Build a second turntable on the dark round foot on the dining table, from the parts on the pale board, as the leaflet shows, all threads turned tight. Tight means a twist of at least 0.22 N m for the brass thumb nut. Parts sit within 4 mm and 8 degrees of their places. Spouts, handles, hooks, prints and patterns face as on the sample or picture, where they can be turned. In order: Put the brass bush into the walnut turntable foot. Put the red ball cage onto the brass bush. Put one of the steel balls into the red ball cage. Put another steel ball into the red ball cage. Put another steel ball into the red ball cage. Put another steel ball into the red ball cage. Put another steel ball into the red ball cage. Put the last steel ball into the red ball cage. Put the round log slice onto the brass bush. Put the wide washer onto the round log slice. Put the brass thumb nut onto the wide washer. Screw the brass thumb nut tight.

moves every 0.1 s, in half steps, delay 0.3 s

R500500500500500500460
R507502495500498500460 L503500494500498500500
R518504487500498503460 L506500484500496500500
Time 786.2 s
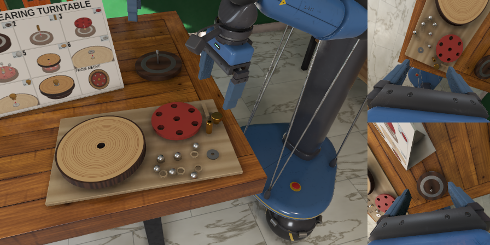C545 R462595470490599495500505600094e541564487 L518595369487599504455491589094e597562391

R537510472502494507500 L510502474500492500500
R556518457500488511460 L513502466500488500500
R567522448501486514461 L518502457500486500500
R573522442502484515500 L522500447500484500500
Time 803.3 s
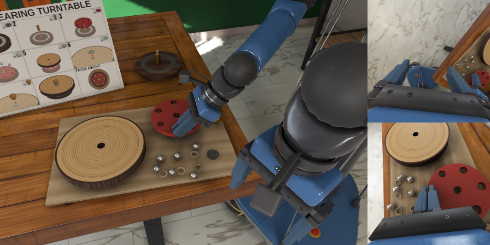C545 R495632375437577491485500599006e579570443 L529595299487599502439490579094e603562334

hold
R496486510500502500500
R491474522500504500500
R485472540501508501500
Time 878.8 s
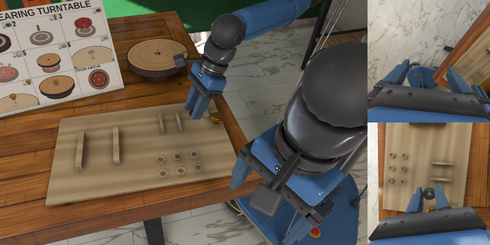C545 R505627390466593485461500592030e586570449 L529595299487599502439490579094e603562334

R462492601501534501500
R462492601500536500500
R460490602500536500500
R462492603503534500500
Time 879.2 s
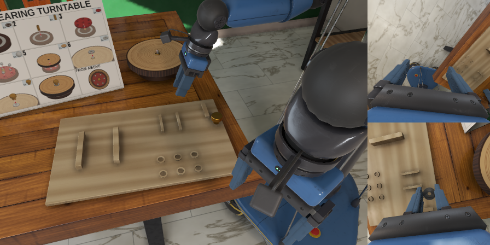C545 R496625412463593494485500599030e590569448 L529595299487599502439490579094e603562334

R463494602503534500500
R462492601501534501500
R463492602501532501500
R466492599501530499500
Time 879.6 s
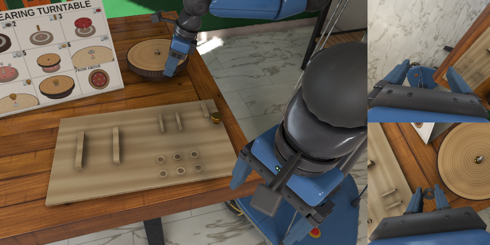C545 R487623435463593504512500599030e589570444 L529595299487599502439490579094e603562334

R468492593501528499500
R472500580501522501500
R478508565501516501500
R486510542500510500500
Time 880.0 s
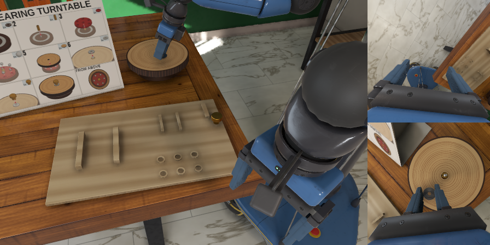C545 R480622456465593513535500594030e581570442 L529595299487599502439490579094e603562334

R492510523500506500500
R499506510
hold
hold
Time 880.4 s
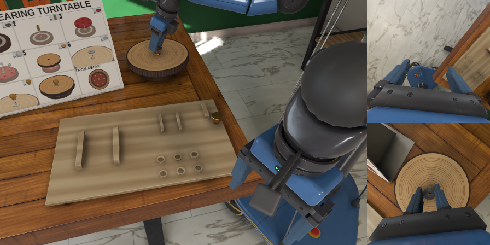C545 R476624469467593517545500589030e573570443 L529595299487599502439490579094e603562334

hold
R500504500
R499508501
R499508501
R500506500
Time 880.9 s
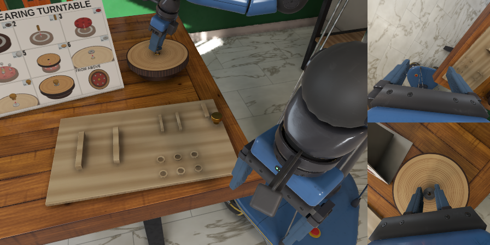C545 R476624470467593517545500589030e573570443 L529595299487599502439490579094e603562334

hold
hold
hold
R500504500
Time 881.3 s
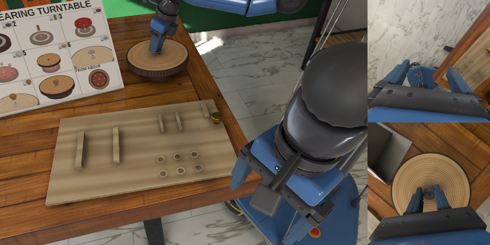C545 R476626470467593517545500589030e573570443 L529595299487599502439490579094e603562334

R500508500
R500508500
R500508500500500500511
hold
hold
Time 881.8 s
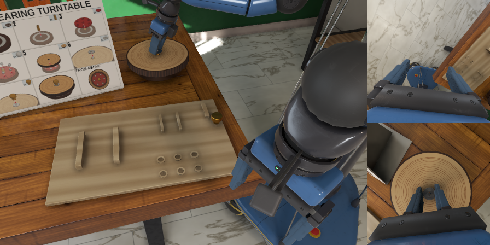C545 R476627470467593517545500589030e573570443 L529595299487599502439490579094e603562334

hold
hold
hold
hold
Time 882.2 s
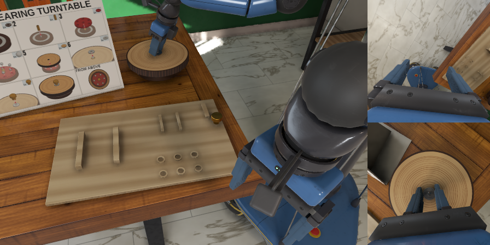C545 R476628470467593517545500589033e573570443 L529595299487599502439490579094e603562334

hold
R500488500
R501476499500500500504
R501478496
R502484491500498500500
R506484473501492501500
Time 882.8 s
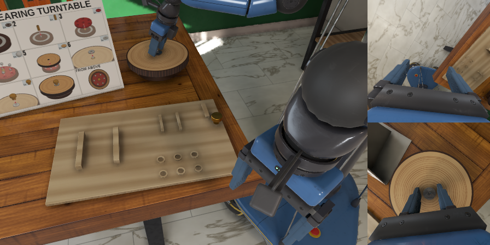C545 R476627470467593517545500589041e573570443 L529595299487599502439490579094e603562334

R513484447501486501500
R520492423500480503500
R523500407502476504500
R526504398500474503500
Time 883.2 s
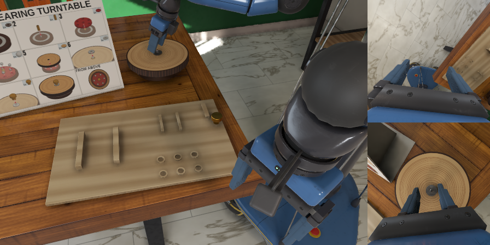C545 R476622467466593516543500590045e575570442 L529595299487599502439490579094e603562334

R530502397499470501500
R536504400500468503500
R540504404500466503500
R549504406499464504500
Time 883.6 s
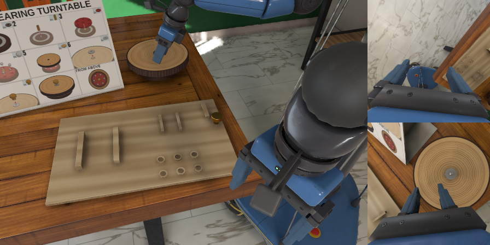C545 R481622447462592511527499596045e583570442 L529595299487599502439490579094e603562334

R555504412499464504500
R562504418499464504500
R565504424496464504500
R568506429496464504500
